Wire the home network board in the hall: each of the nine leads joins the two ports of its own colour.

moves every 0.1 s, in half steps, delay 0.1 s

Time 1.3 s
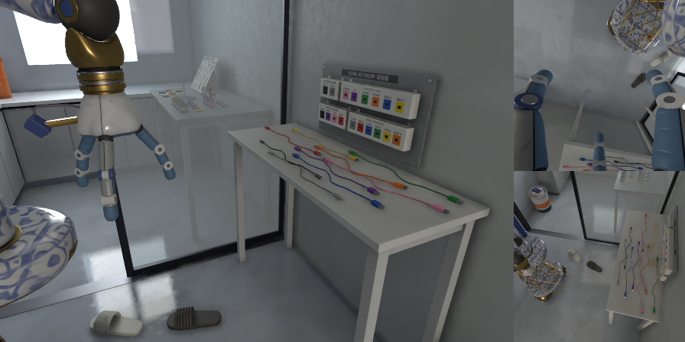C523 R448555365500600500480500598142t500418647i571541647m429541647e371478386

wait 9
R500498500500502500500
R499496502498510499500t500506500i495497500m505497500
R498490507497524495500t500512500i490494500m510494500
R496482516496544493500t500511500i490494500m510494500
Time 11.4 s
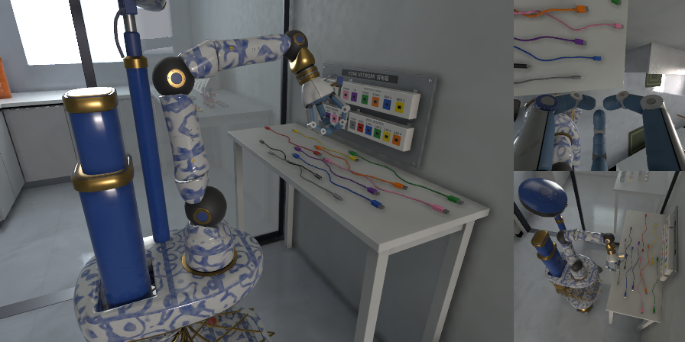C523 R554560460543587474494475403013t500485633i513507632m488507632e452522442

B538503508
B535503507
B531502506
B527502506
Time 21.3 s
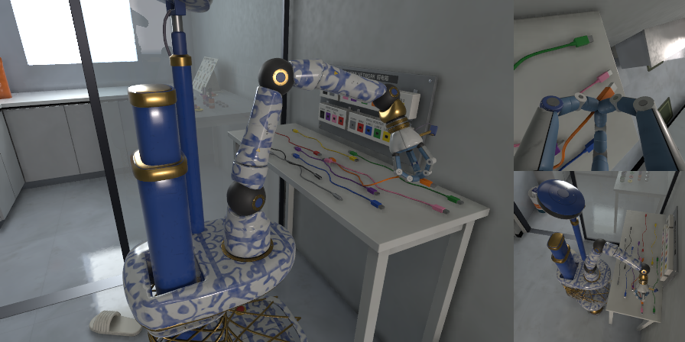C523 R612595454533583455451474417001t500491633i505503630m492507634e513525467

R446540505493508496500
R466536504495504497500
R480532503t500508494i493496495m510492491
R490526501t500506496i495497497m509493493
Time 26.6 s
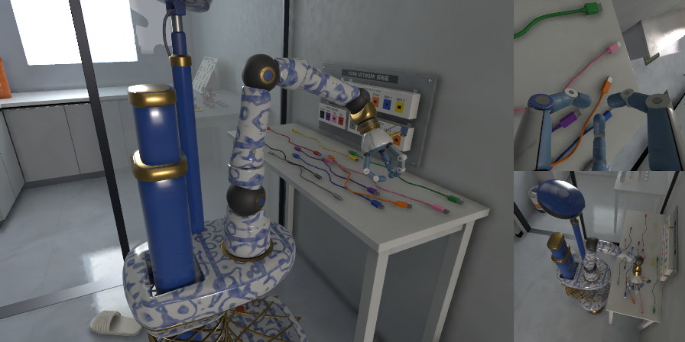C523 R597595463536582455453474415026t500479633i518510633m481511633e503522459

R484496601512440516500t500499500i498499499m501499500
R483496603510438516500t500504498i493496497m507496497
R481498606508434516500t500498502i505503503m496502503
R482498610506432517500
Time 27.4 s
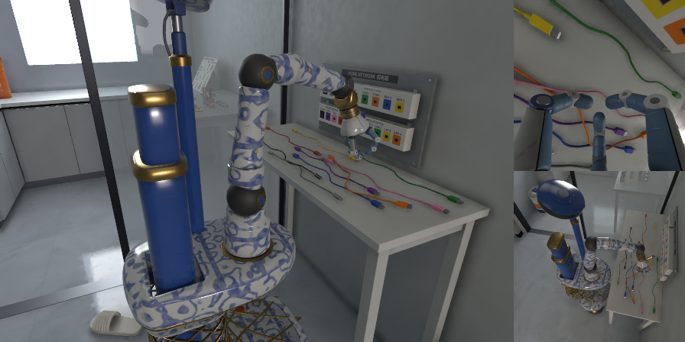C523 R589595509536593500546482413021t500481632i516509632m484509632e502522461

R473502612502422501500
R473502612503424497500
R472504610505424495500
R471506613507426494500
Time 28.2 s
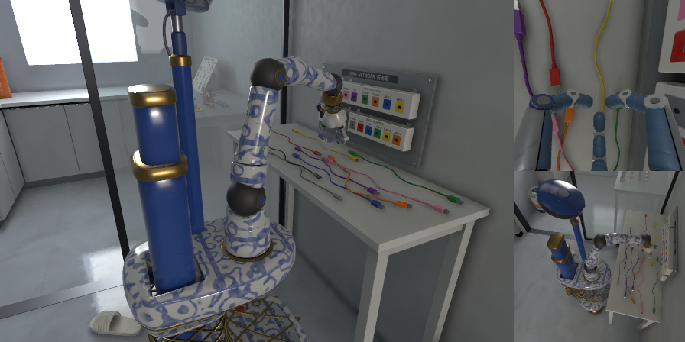C523 R576596557519591537598480499022t500481633i516509632m484510633e509526475

R475512605523440492500
R482514593522448497500
R488514577520456499500
R495514555516470500500
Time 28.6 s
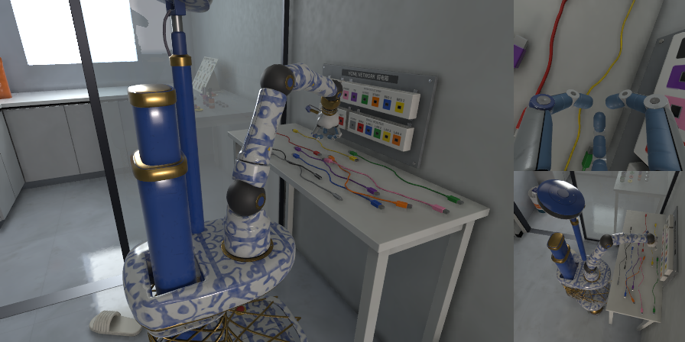C523 R570599580503584555589473536022t500481633i516509632m484510633e516531484

R501510535510482499500
R502508518506490499500
R504504507
R500502502502498501500
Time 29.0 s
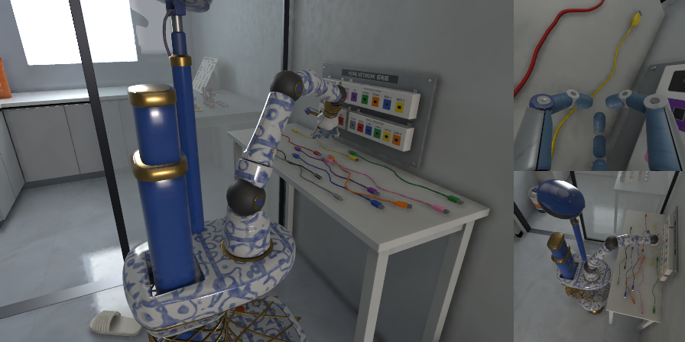C523 R570601588494579561582469548022t500481633i516509632m484510633e522535488

hold
R502500500500500500500
hold
R500500500
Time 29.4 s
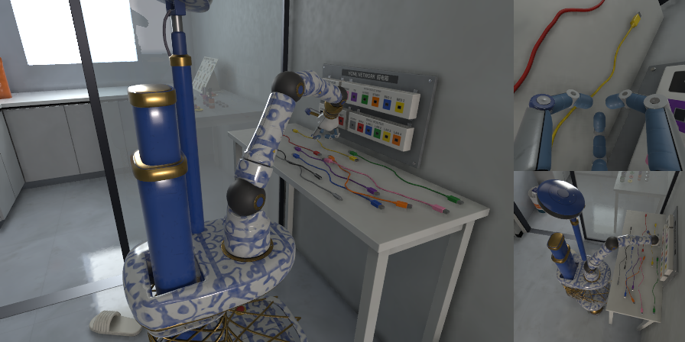C523 R570601589493579561582469549022t500481633i516509632m484510633e523535488

R499504504
R497508511500498500500
R496512517
R497516519500498500500
R496518517500498500500
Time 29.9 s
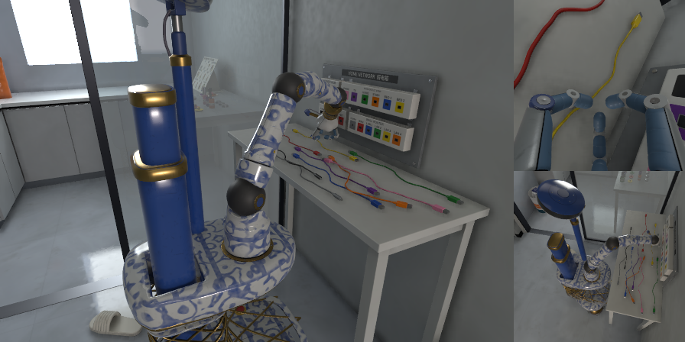C523 R569603591493579561581469549022t500481633i516509632m484510633e524536490

R497518513500498500500
R499518511500498500500
R500518508
R500516506
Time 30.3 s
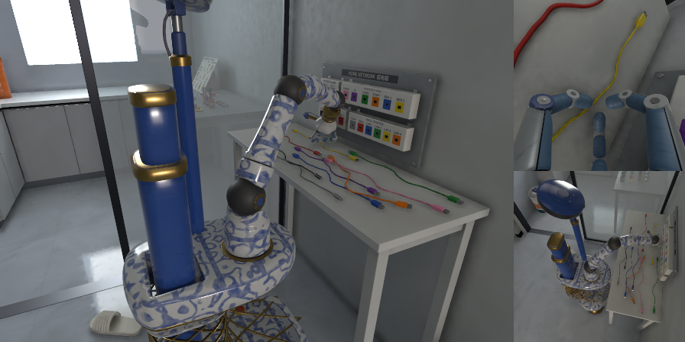C523 R569607594492579561581469551022t500481633i516509632m484510633e525539493

R499514502
hold
R500506500
hold
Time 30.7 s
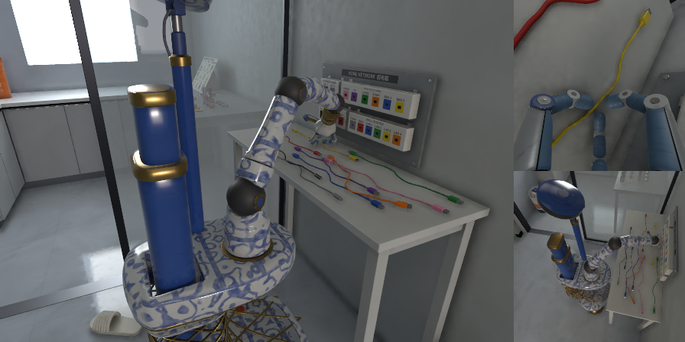C523 R569609595492579561581469551021t500482632i516509632m484510633e526539494

Rt500498501
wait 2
Rt500504501i496498500m504497500
hold
Rt500504501i496497500m504497500
Rt500504500i496497500m504497500
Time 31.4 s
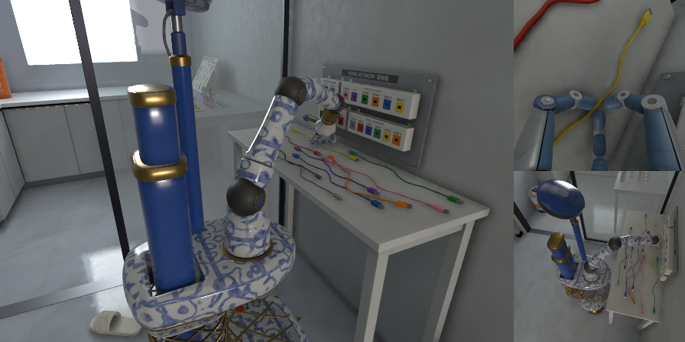C523 R568609595491579561581470551014t500485632i513508633m487508633e526539494

Rt500504500i496497500m504497500
Rt500504500i496498500m504497500
Rt500504500i495498500m504497500
Rt500504501i495498500m504497500
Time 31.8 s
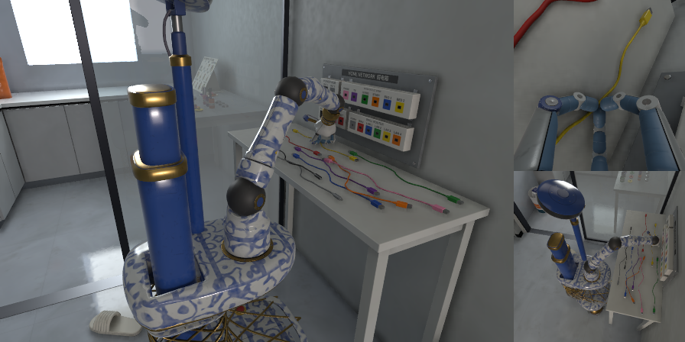C523 R569610595492579561581469551004t500490632i509505633m492505633e526539494

Rt500504501i496497500m504497500
Rt500505500i495497499m505497499
Rt500506499i494497499m505497499
Rt500507499i494496499m506496499
Rt500503498i497498497m502498498
Rt500507495i491495493m507495494
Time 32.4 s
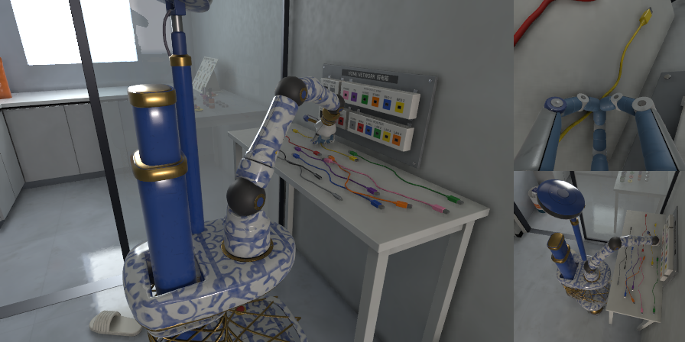C523 R569610595492579561580469551000t500494636i507504636m494504635e526539494

Rt500510492i487492489m512493490
Rt500512491i484491487m514491488
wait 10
R499492504
R496484509
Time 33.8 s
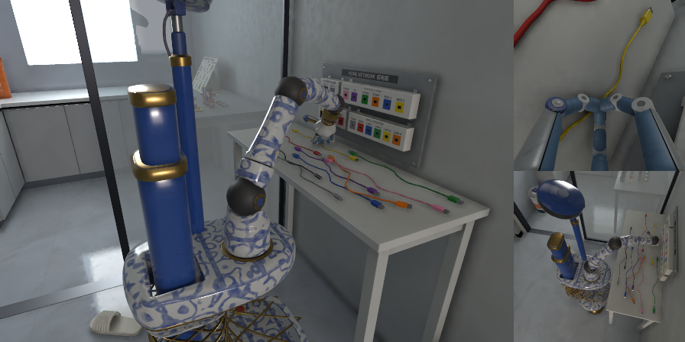C523 R569610595492579561581469551000t500494635i506504635m494504634e526539494

R489480523t500509494i489493491m511493492
R481480538t500509493
R475488550i488492490
R474494554t500510493m512492491
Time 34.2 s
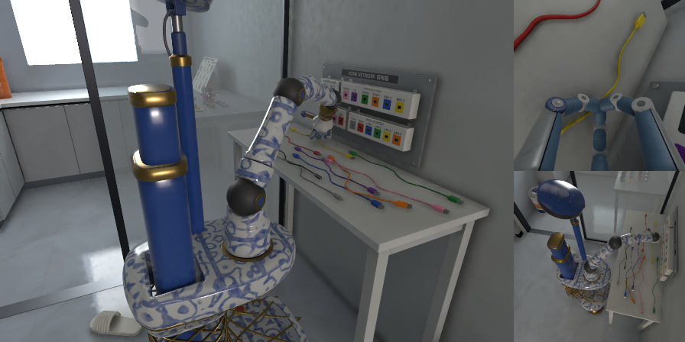C523 R565606601492579561580469551000t500494635i506504635m494504634e525540496

R473500556
R472504554
R477510547i487492489m512492490
R481512540
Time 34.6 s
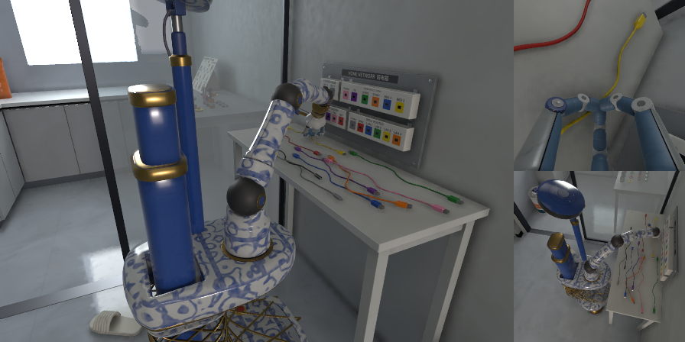C523 R560606612492579560580470551000t500494635i506504635m494504634e524546504

R488512526t500511492m513492490
R493512514
R497506505i486492488
R498504500m513491489
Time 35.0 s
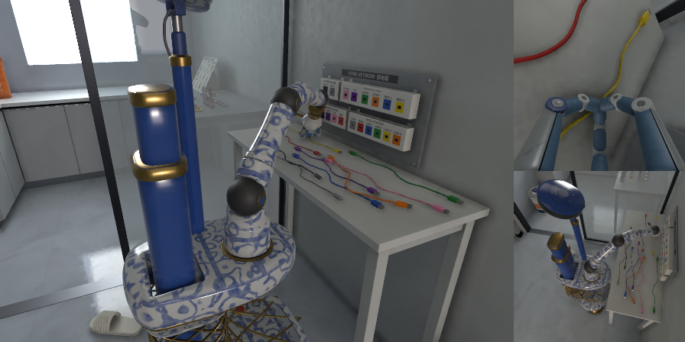C523 R557609617492579561580469551000t500494635i506504635m494504634e523549508

Ri486491488
Rm514491489
Rt500512491i486491487
Ri485491487m514491488
Rt500511491i486491487
Rt500505494i492495491m508495492
Rt500493498i504501496m496501497
Rt500486498i512506497m488506498
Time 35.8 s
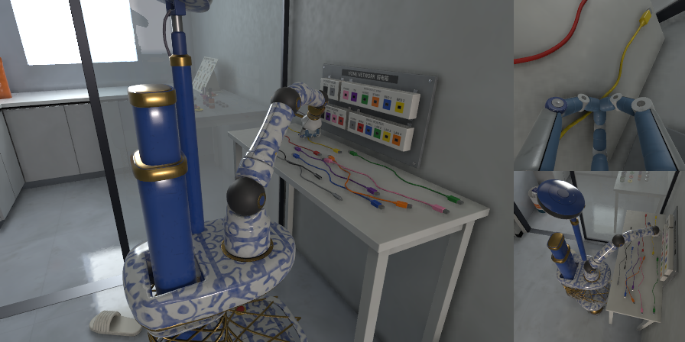C523 R557610617492579561580469551000t500494635i506504635m494504634e523549508

Rt500484500i512507499m487507500
Rt500490500
Rt500495500
Rt500497500
